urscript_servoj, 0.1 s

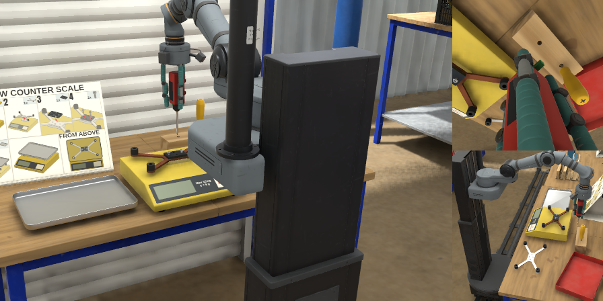R joints -7 13 59 56 -24 80 -119, 695 -39 206, -3 -1 -100, 100 0 -3, 49. Torso joints 869. Base. Camera -966 716 768, 80 -46 -37, -49 -87 3
servoj([-0.1182, 0.2273, 1.0241, 0.9711, -0.4112, 1.3883, -2.0706])
rq_move(158)
set_torso([0.869])
set_base([0.000, 0.000, 0.0000])

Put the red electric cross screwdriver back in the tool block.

servoj([-0.0292, 0.1356, 1.1533, 0.7119, -0.4626, 1.5333, -2.1263])
rq_move(177)
set_base([0.000, 0.000, 0.0001])
